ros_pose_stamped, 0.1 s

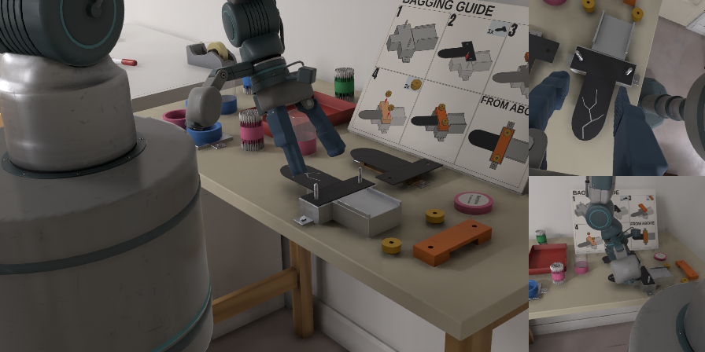R 405 -23 67, -7 -46 -88, -99 15 0, 70. Camera -360 -749 514, 63 67 -40, 71 -70 -6
pose: {position: {x: 0.4050, y: -0.0234, z: 0.0666}, orientation: {x: 0.633, y: -0.736, z: 0.155, w: 0.183}}
gripper: {position: 0.0698}

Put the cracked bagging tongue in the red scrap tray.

pose: {position: {x: 0.4055, y: -0.0243, z: 0.0666}, orientation: {x: 0.632, y: -0.737, z: 0.155, w: 0.183}}
